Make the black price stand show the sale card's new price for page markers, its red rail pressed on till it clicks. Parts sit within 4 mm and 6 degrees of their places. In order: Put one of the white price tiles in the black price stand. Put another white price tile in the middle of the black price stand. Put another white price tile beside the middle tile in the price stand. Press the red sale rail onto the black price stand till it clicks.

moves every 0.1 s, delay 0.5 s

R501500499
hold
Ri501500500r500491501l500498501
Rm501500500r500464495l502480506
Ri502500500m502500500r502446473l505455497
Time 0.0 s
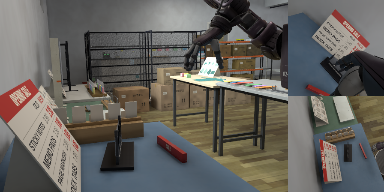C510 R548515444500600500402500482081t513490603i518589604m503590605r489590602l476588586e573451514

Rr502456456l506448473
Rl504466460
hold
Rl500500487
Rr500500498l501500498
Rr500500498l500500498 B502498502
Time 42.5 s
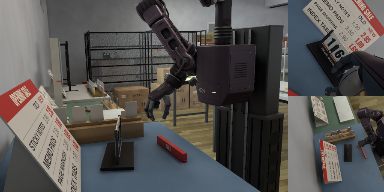C510 R517559467496600505405498470030t512518604i520560605m505560605r492533556l482533550e509466504

hold
hold
hold
R500508499e494513497
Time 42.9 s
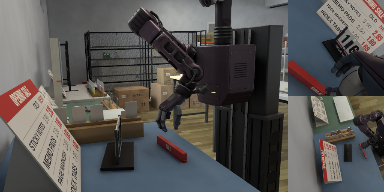C510 R524567466500600500407500464030t512518604i520560605m505560605r492533556l482533550e503478497

R500518499e490524492
R500529500e492530486
R500532500e498528483
R501528500e501523485
R501518499t500505500i500495500m500496500
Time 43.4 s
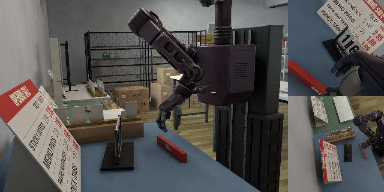C510 R524567466500600500407500464030t512518604i520560605m505560605r492533556l482533550e503478498

R501511500
R501506500i500495500m500496500
R501503500t500504500i500495500m500496500
Rt500503500i500495500m500496500
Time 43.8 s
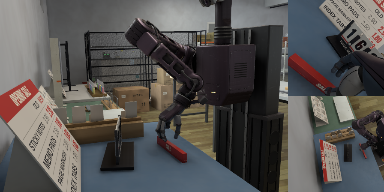C510 R524577466500600500407500464030t512518604i520560605m505560605r492533556l482533550e500488493

Rt500503500i500495500m500496500
Rt500504500i500494500m500496500
Rt500499500i500499500m500496500
R500495500m500496500
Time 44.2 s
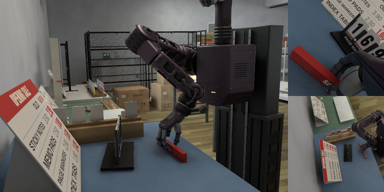C510 R524583466500600500407500464021t512523604i520556605m505557605r492533556l482533550e500493490

R499486500t501505499i499496499m500499500
R492476498500502500500t501514497i499492498m500497499r500500498l500500498
R480469497500505501500t502520494i498490497m500495497r500500497
R470466495500507501500t502519493i498490496m499493496e499463530
